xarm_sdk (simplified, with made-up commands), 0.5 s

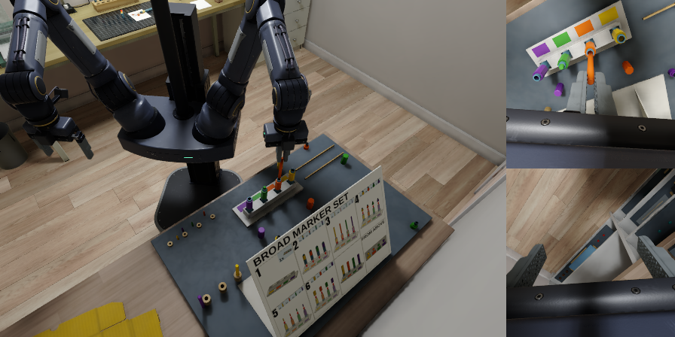R 390 -200 1077, 0 0 -100, 0 100 0, 110. L 336 409 1069, -1 1 -100, -23 97 1, 8. Base. Camera 905 366 1726, -62 -4 -78, -9 100 2
right.set_servo_cartesian([389.8, -200.1, 1077.4, -179.9, -0.1, -180.0])
right.set_gripper_position(850)
left.set_servo_cartesian([336.2, 408.9, 1068.7, 179.6, -0.3, -166.7])
left.set_gripper_position(63)
base.move(0.0, 0.0, 0.0)

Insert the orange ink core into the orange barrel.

right.set_servo_cartesian([390.0, -200.1, 1077.3, -180.0, -0.1, -180.0])
left.set_servo_cartesian([335.7, 408.4, 1059.3, 179.7, -0.3, -166.7])
left.set_gripper_position(58)
base.move(0.1, -0.1, 0.0)
